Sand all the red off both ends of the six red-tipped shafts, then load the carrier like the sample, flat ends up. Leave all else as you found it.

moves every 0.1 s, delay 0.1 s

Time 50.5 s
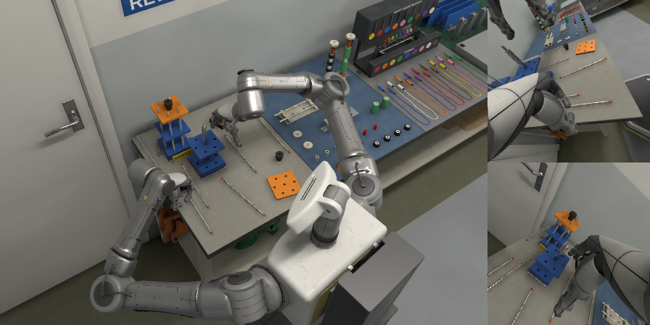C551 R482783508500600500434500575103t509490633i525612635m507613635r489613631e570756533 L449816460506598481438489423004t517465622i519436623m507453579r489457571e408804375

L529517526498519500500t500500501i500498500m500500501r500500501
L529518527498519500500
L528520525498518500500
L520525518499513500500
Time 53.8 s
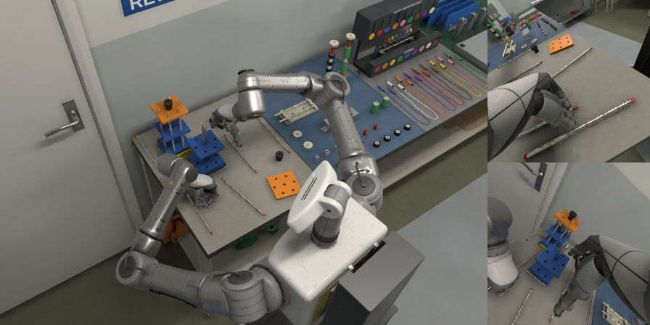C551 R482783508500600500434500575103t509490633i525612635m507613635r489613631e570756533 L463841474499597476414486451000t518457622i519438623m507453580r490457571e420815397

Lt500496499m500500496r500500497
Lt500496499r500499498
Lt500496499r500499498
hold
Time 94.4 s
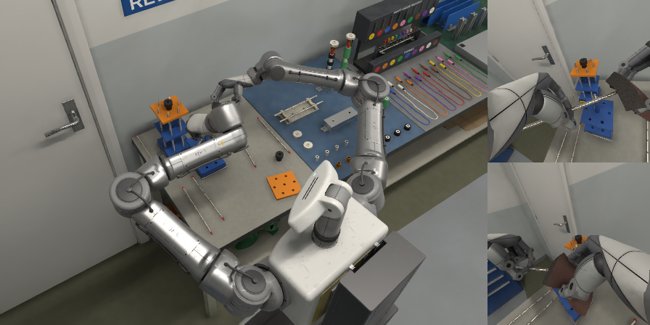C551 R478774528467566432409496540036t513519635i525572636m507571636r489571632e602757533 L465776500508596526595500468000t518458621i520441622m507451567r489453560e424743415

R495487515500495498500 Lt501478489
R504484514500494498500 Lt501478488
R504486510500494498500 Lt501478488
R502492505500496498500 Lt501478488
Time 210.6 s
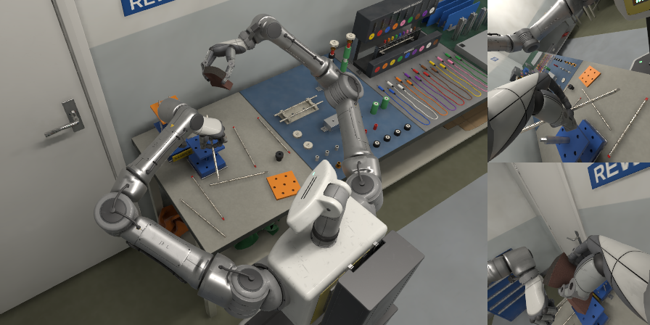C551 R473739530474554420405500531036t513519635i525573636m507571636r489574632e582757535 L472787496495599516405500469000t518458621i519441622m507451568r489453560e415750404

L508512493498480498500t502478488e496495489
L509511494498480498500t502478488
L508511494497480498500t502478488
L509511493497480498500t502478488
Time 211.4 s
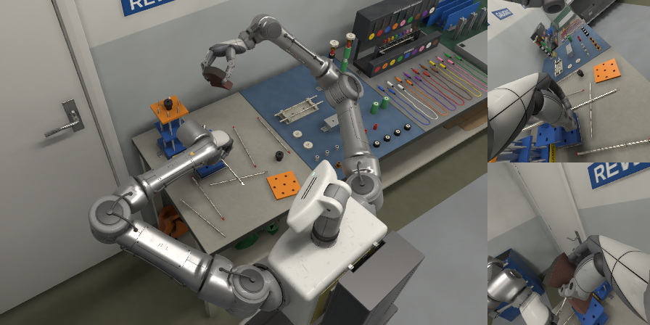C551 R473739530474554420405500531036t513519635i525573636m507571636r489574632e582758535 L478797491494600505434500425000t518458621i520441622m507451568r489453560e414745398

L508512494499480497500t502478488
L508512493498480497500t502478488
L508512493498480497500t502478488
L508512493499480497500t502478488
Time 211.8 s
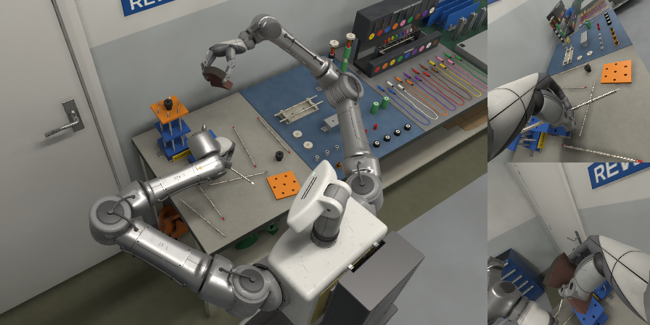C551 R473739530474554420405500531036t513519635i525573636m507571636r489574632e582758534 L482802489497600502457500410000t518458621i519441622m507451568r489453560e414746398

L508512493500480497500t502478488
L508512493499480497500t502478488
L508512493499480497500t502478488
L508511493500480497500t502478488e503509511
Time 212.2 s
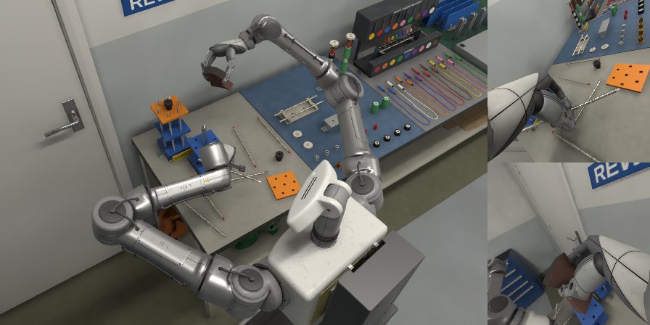C551 R473739530474554420405500531036t513519635i525573636m507571636r489574632e582758534 L485807487501600500484500401000t518458621i520441622m507451568r489453560e414750401

L508512493500480497500t502478488
L508511493500480497500t502478488
L509512492500480497500t502478488
L508512493501480497500t502478488
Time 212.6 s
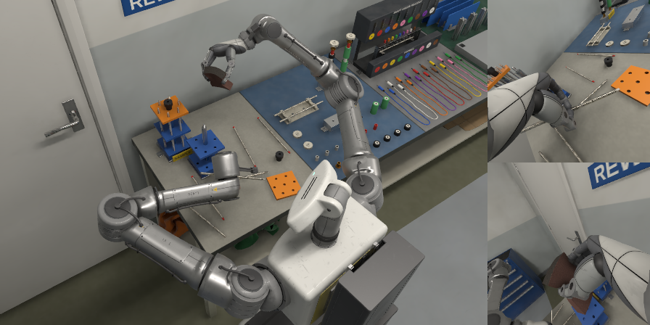C551 R473739530474554420405500531036t513519635i525573636m507571636r489574632e582757535 L488812484505600501513500401000t518458621i520441622m507451568r489453560e415754406

L508512493501480497500t502478488
L508512492501480497500t502478488
L509512492501481497500t502478488
L508512492501481497500t502478488e512509518
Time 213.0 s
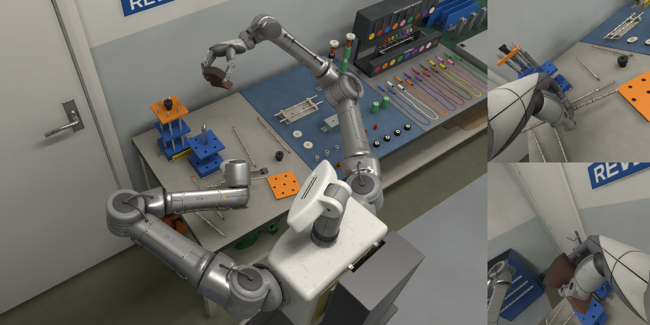C551 R473739530474554420405500531036t513519635i525573636m507571636r489574632e582757535 L492817482509599505540500409000t518458621i520441622m507451568r489453560e418760413

L508512493501480497500t502478488
L508511492502480498500t502478488
L509511492502480498500t502478488
L509512492502480498500t502478488
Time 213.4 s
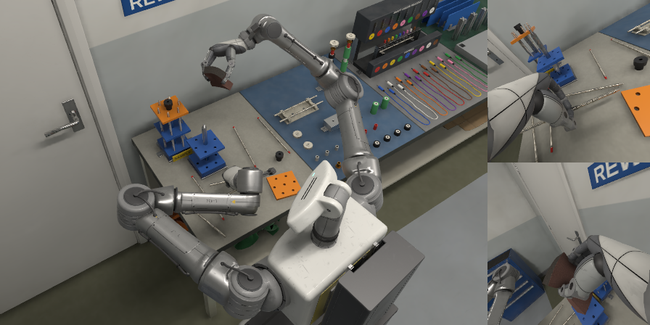C551 R473739530474554420405500531036t513519635i525573636m507571636r489574632e582758534 L495823479511599510564500423000t518458621i520441622m507451568r489453560e423764420

L508513492502480498500t502478488e518512520
L508513492502480498500t502478488e520501520
L508514493502481498500t502478488e520498519
L507522494502486499500t502478488
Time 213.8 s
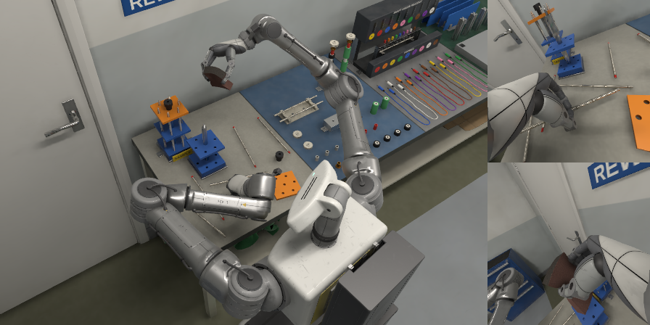C551 R473739530474554420405500531036t513519635i525573636m507571636r489574632e582757534 L499829477511598517585500447000t518458621i520441622m507451568r489453560e432768431

L504530496501491500500t502478488
L501529497t502478488
L500521498t501478488
L500510498t501478488
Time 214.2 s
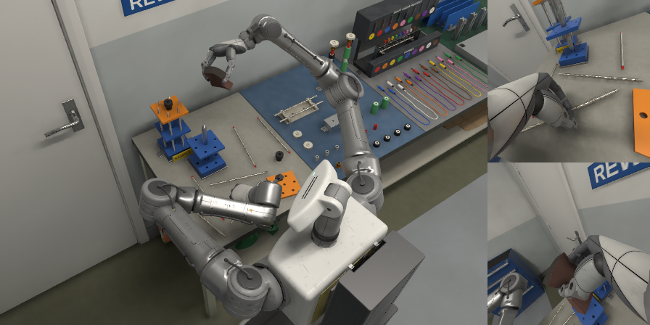C551 R473739530474554420405500531036t513519635i525573636m507571636r489574632e582757535 L500839476509598518589500454000t518458621i519441622m507451568r489453560e435775434

Lt501478488
L501500499500500500500t501478488
Lt501478488
Lt501483492i504517490
L500500499500500500500t500494498i501506497
Lt500501500i500499500
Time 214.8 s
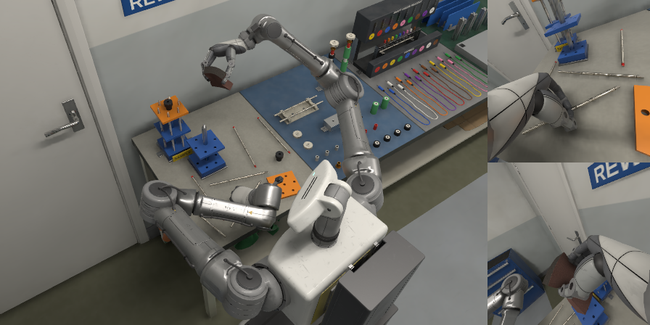C551 R473739530473554420405500531036t513519635i525573636m507571636r489574632e582757534 L500841476509598519589500454000t518458621i519441622m507451568r489453560e435777434

hold
Lt500501500i500499500
Lt500501500i500499500
Lt499503500i499497500
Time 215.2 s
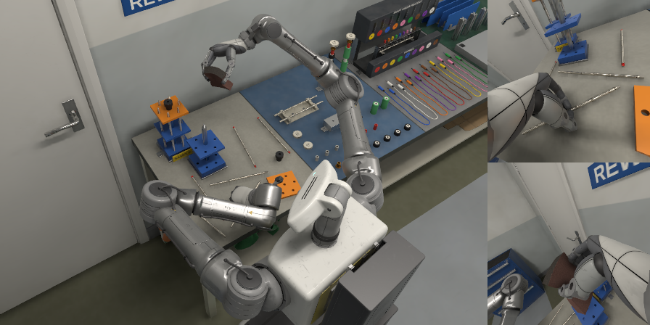C551 R473739530473554420405500531036t513519635i525573636m507571636r489574632e582757534 L500841476509598519589500454000t518459621i519440622m507451568r489453560e435777434

Lt499507501i499493501m500501504r500501503
Lt499508501i499491502m500501506r500503506
Lt499509502i499493502m500500506r500503508
Lt499508501i499494502m500500507r500502507
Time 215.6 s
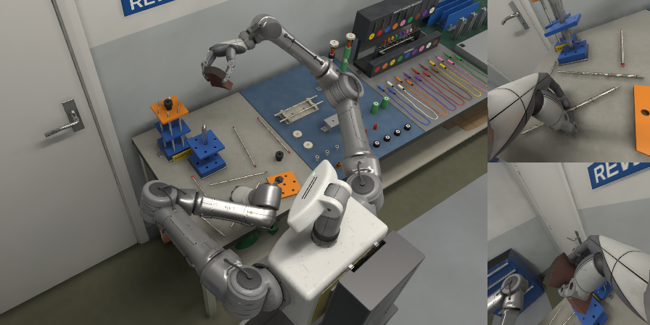C551 R473739530473554420405500531036t513519635i525573636m507571636r489574632e582757535 L500841476509598519589500454006t517465621i519434622m507452572r489455564e435777434

Lt499506501m500500506r500500505
Lt499503501i499497501m500501505r500500504
Lt500495500i500503500m500501502r500500501
Lt501489498i502509497m500500498r500500498
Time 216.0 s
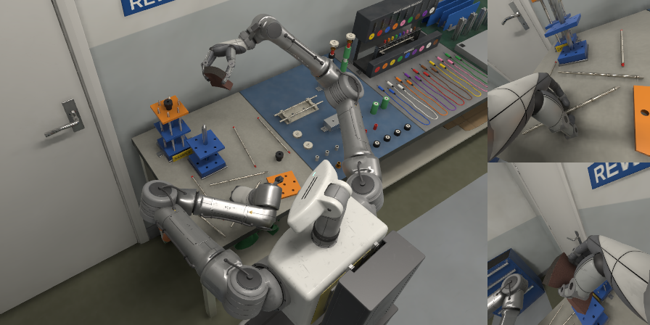C551 R473739530473554420405500531036t513519635i525573636m507571636r489574632e582757535 L500841476509598519589500454010t517469622i518431623m507453579r489456571e435777434

L500499498t502483495i503515494m500500496r500500497
L500492498t501487496r500500497
L500481499t499507502i498492503m499500502r500500503e499485500
L500469499t498510503i497490504m499500504e497474499
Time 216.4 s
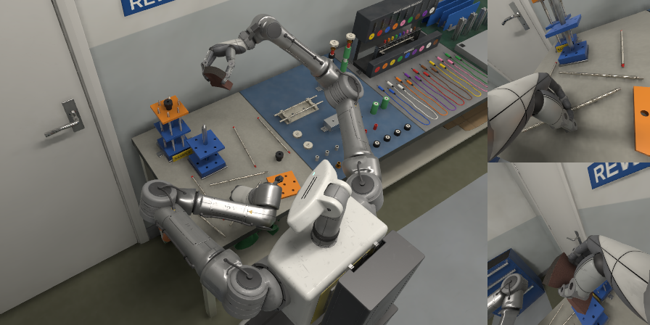C551 R473739530474554420405500531036t513519635i525573636m507571636r489574632e582757535 L500839476510598519589500454000t518459620i520440620m507453576r489456568e435777434

L500474499t498511503i497488505m500501503e497478499
Lt499505501i499496501m500500502
Lt500500501i500501500
Lt500498500
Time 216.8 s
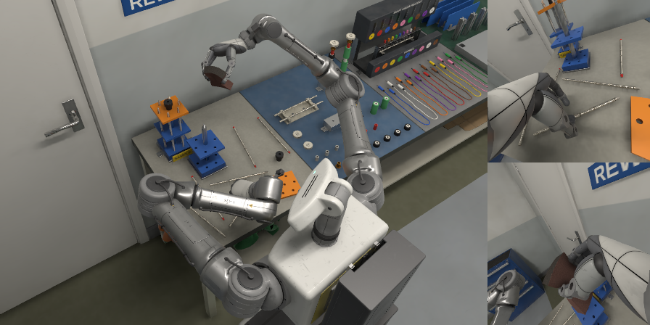C551 R473739530473554420405500531036t513519635i525573636m507571636r489574632e582757535 L500831476509598519589500454011t516469622i518429624m507453580r489456571e434769434

hold
hold
L501490498e499487499
R500499498 L501480497e500469498
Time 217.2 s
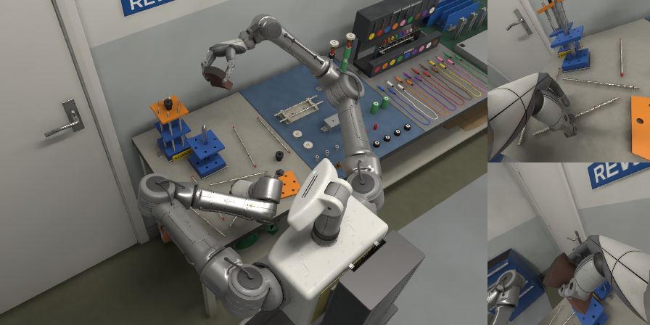C551 R473739530474554420405500531036t513519635i525573636m507571636r489574632e582757535 L500831476509598519589500454009t517467623i518431624m507453580r489456571e434769434

L501465498e500456495
L500454499e503443491
L500449498e503444487
L500448498e502451484
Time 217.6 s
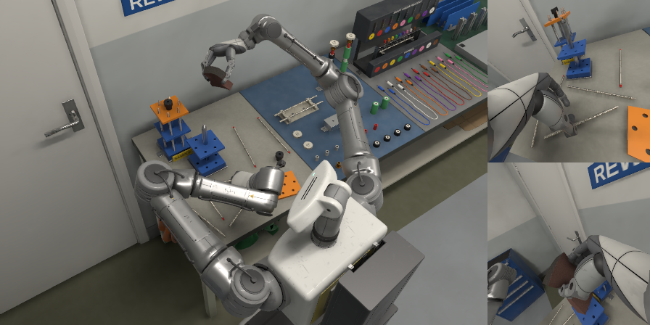C551 R473739530474554420405500531036t513519635i525573636m507571636r489574632e582758534 L500817476509598519589500454009t517467623i518431624m507453580r489456572e436753432

L500449499e504446479
L500450499e505449477
L500455499e503462480
L500464499
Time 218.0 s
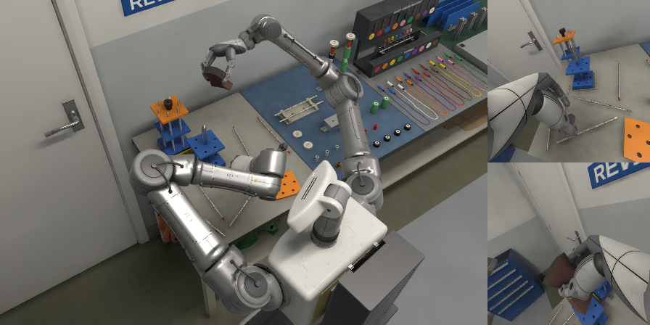C551 R473739530474554420405500531036t513519635i525573636m507571636r489574632e582758534 L500796476509598519589500454009t517467623i518431624m507453580r489456572e438730424

L500479499
L500492499
hold
hold
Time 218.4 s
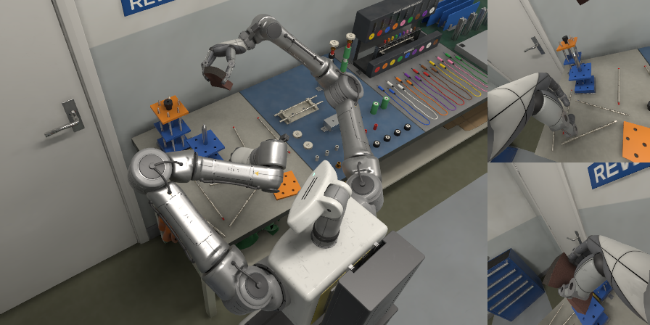C551 R473740530473554420405500531036t513519635i525573636m507571636r489574632e582758534 L500789476509598519589500454009t517467623i518431624m507453580r489456572e439724421

hold
B500495499
B499485496
B498473493
B497462491
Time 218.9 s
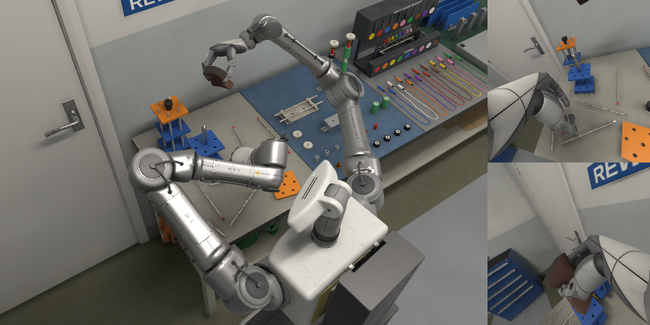C551 R474739531473554420405500532036t513519635i525573636m507571636r489574632e584758536 L501789477510598519589500454009t517467623i518431624m507453580r489456572e441724423

B496453489
B495445486
B495439484
B495434484
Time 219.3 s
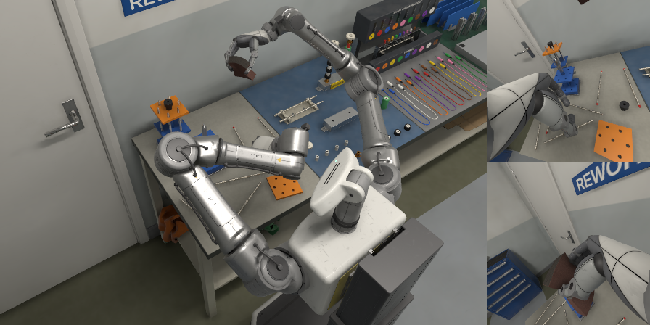C551 R494739545471554421406500535036t513519635i525573636m507571636r489574632e604758546 L520789490510598518587500451009t517467623i518431624m507453580r489456572e457724437

B494432483
B494432483
B494433483
B495436484
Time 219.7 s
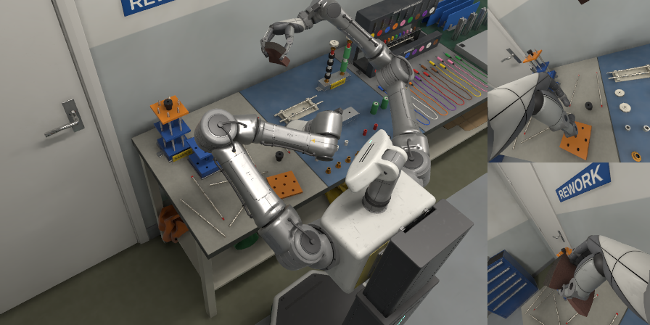C551 R525740565467554422408500539036t513519635i525573636m507571636r489574632e633758559 L547789508511598518585500447009t517467623i518431624m507453580r489456572e481724458

B495442485
B496449487
B496458490
B497469492
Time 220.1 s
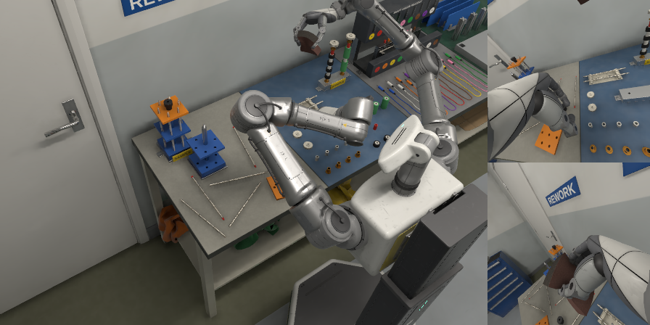C551 R555739582463554424410500543036t513519635i525573636m507571636r489574632e665758572 L575789524512598517582500443009t517467623i518431624m507453580r489456572e508724478

B498480494
B500490497
hold
hold
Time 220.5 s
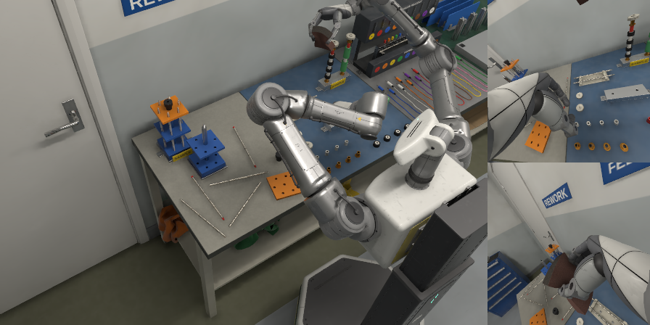C551 R563739586462554425410500545036t513519635i525573636m507571636r489574632e671758574 L583789528512598517581500442009t517467623i518431624m507453580r489456572e513724482

hold
hold
hold
hold
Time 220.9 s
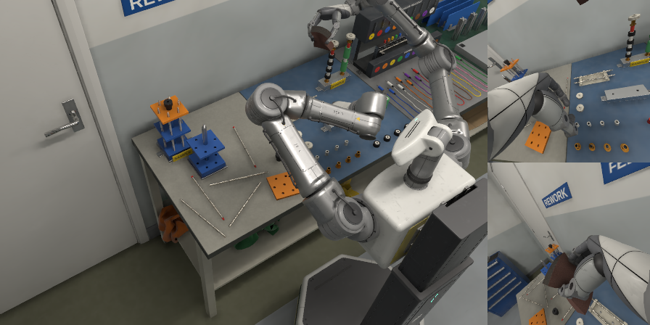C551 R563739586462554425410500545036t513519635i525573636m507571636r489574632e671758574 L582789528512598517581500442009t517467623i518431624m507453580r489456572e513724482

hold
hold
hold
hold
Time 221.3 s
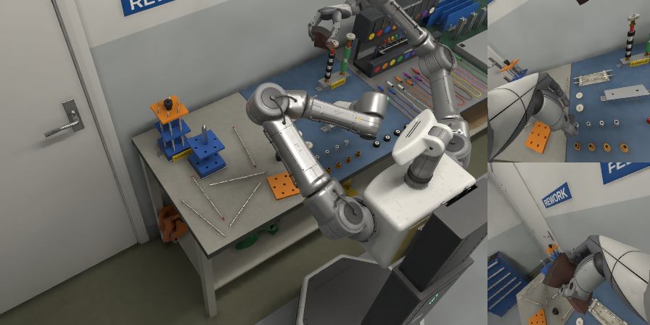C551 R563739586462554425410500545036t513519635i525573636m507571636r489574632e671758574 L582789528512598517581500442009t517467623i518431624m507453580r489456572e513724482

L492503500500505500500
L484507502500511500500
L476511503500516500500
L473513503500519500500
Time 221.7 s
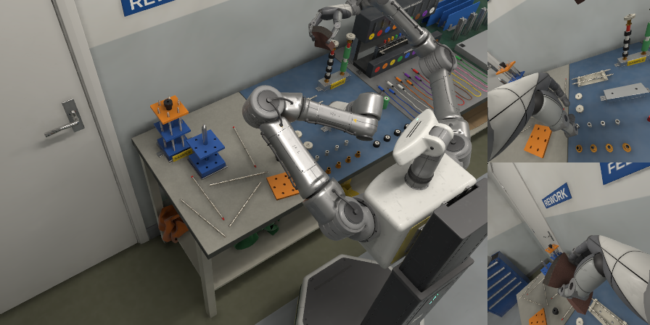C551 R563739586462554425410500545036t513519635i525573636m507571636r489574632e671758574 L578791529513598516575500434009t517467623i518431624m507453580r489456572e505729478

L472513504500520500500
L472513504501520499500
L472513504501519499500
L472513504501519500500
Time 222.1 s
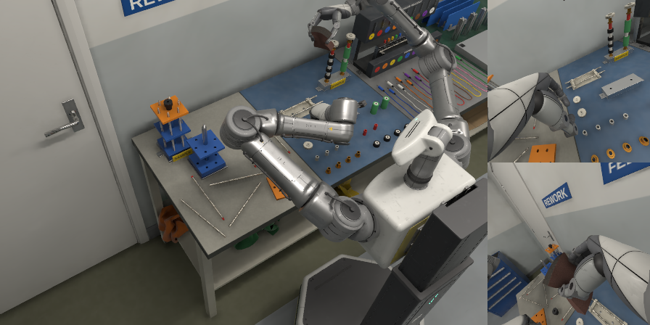C551 R563739586462554425410500545036t513519635i525573636m507571636r489574632e671758574 L569796531517598512557500418009t517467623i518431624m507453580r489456572e492738469

L472513504500520500500
L473513504500520500500
L473513505501520499500e479518465
L473513505501520499500
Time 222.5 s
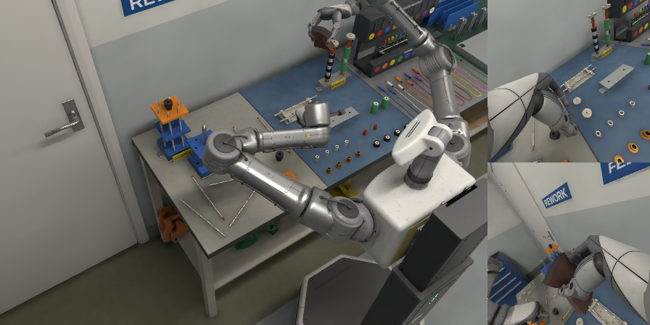C551 R563739586462554425410500545036t513519635i525573636m507571636r489574632e671758574 L557802532519598506532500405009t517467623i518431624m507453580r489456572e481748455

L472513505500519500500
L472513505500519500500
L473513505500519500500
L474512505501520499500
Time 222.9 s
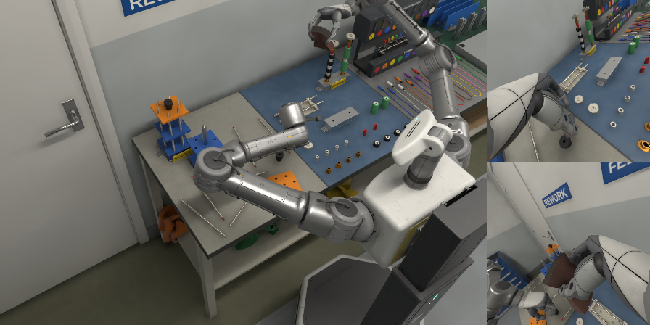C551 R563739586462554425410500545036t513519635i525573636m507571636r489574632e671758574 L546808534520598501505500400009t517467623i518431624m507453580r489456572e475753443

L474512504501520500500
L473513505500520500500
L473513505500520500500
L474513505500520500500
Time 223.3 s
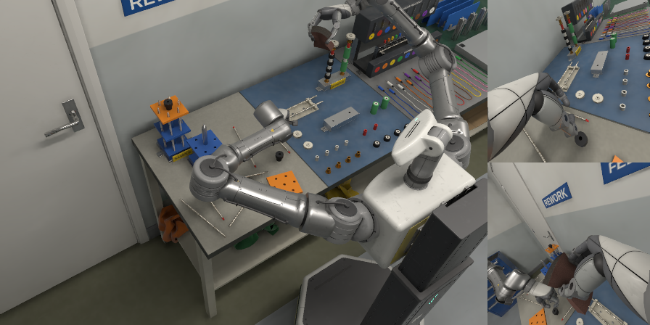C551 R563739586462554425410500545036t513519635i525573636m507571636r489574632e671758574 L535813536520598495477500403009t517467623i518431624m507453580r489456572e474753438

L474513505500519501500
L474513505500520501500
L474512505500520501500
L475512504500520500500
